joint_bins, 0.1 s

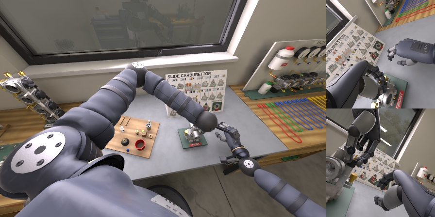R joints 46 43 -85 99 -61 -24 129, 566 -48 73, 50 51 -70, 63 34 70, 23, tips 15 28 124, 24 66 125, 6 66 126, -10 40 66, -21 39 60. L joints 88 23 -106 115 43 -82 104, 486 23 127, 0 0 -100, -100 -4 0, 11, tips 16 -33 124, 24 -59 125, 6 -59 125, -10 -41 65, -21 -39 59. Torso joints 722. Base. Head 32 48. Camera 117 42 632, 56 36 -74, 54 -84 0

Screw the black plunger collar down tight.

128 128 128 128 128 128 128 61 128 128 128 128 128 128 128 128 128 128 128 128 128 128 128 130 135 126 130 127 146 107 0 128 128 128 128 129 128 128 129 128 128 128 127 128 128 127 128 128 128 128 128 128
